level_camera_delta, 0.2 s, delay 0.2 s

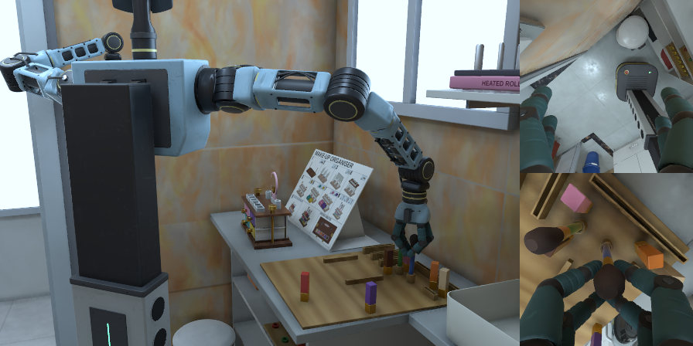R 393 461 1132, -1 100 0, 80 0 -59, 8, tips 18 -10 130, 19 14 130, -19 5 130, -19 -6 130. L -495 117 1587, 0 100 0, 93 0 -36, 112, tips 19 66 131, 19 -66 131, -19 -66 131, -19 66 131. Base. Camera 568, 0 21 98, 100 1 0

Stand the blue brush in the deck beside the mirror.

R496457503500500500492t500507496i500488496m500488494r500511495 L500500500500500500500 B500500500
